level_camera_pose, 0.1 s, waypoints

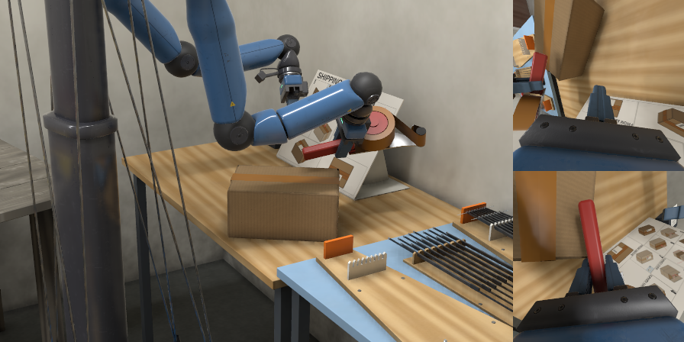R 211 637 1935, -19 82 53, -19 -56 80, 26. L 105 632 2149, 9 82 -57, -12 57 81, 0. Base. Camera 821, 0 34 94, 100 0 0
R553659734481582553481444580026 L526658787509582443488557581000 B500500500

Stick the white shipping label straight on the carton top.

R576664725487595528461469587000 L526658787509582444488557581000
